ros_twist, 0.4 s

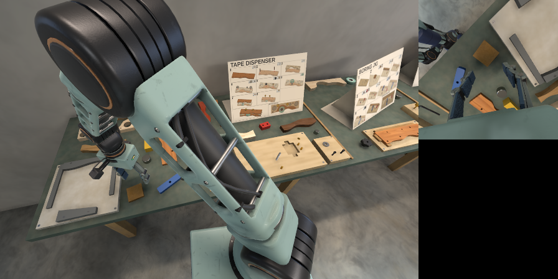R 331 373 70, 0 0 -100, 30 95 0, 78. Base. Camera -5 127 681, 62 -7 -78, -11 -99 0

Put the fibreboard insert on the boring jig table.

twist: {linear: {x: -0.061, y: 0.027, z: -0.005}, angular: {x: 0.00, y: 0.01, z: -1.62}}
gripper: {position: 0.078}
cmd_vel: {linear: {x: 0.000, y: 0.000}, angular: {z: 0.000}}
